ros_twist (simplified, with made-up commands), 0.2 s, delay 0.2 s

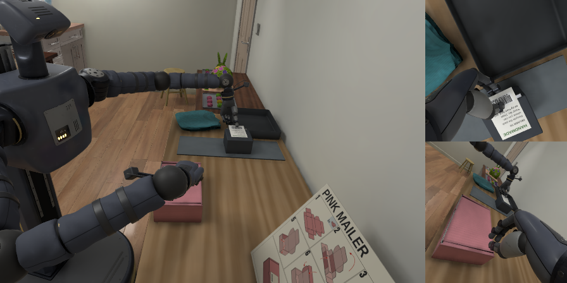R 536 -57 929, -1 34 -94, -3 94 34, 3, tips 15 38 125, 24 55 126, 6 56 125, -10 40 67, -21 39 60. L 605 539 867, 46 -61 -65, 20 -64 74, 11, tips 15 -33 124, 24 -59 126, 6 -60 125, -10 -40 66, -22 -39 60. Base. Camera 714 -623 1428, -16 85 -50, 97 23 8

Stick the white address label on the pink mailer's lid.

right_twist: {linear: {x: 0.000, y: 0.000, z: 0.000}, angular: {x: 0.00, y: 0.00, z: 0.00}}
right_gripper: {position: 0.003}
right_thumb: {thumb_x: 0.000, thumb_y: 0.000, thumb_z: 0.000}
right_index: {index_x: 0.000, index_y: 0.000, index_z: 0.000}
right_middle: {middle_x: 0.000, middle_y: 0.000, middle_z: 0.000}
right_ring: {ring_x: 0.000, ring_y: 0.000, ring_z: 0.000}
right_little: {little_x: 0.000, little_y: 0.000, little_z: 0.000}
left_twist: {linear: {x: 0.000, y: 0.000, z: 0.000}, angular: {x: 0.00, y: 0.00, z: 0.00}}
left_gripper: {position: 0.000}
left_thumb: {thumb_x: -0.002, thumb_y: -0.008, thumb_z: 0.000}
left_index: {index_x: 0.000, index_y: 0.013, index_z: 0.001}
left_middle: {middle_x: 0.000, middle_y: 0.015, middle_z: 0.000}
left_ring: {ring_x: 0.000, ring_y: 0.000, ring_z: 0.000}
left_little: {little_x: 0.000, little_y: 0.000, little_z: 0.000}
cmd_vel: {linear: {x: 0.000, y: 0.000}, angular: {z: 0.00}}
